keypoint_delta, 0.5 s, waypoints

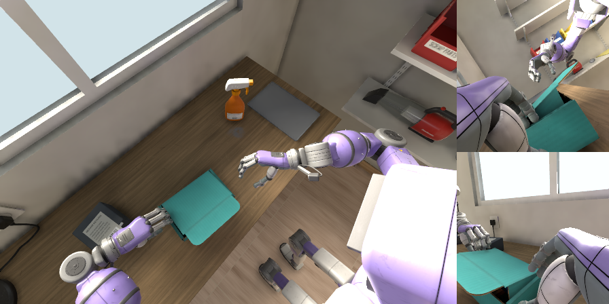R 78 643 185, -56 70 -45, -81 -34 47, 44, tips 15 18 124, 21 76 125, 4 76 125, -13 77 122. L -194 688 47, 48 81 33, -62 58 -52, 39, tips 15 -17 124, 21 -72 126, 3 -71 124, -13 -76 121. Base. Camera 1577, 1 92 40, 100 -1 0

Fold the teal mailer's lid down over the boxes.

R501500500497499502504502498t500500500i501500501m500500500r500500500 L500500500497503498503498503t500500500i501491501m501502498r501498501 B500500500
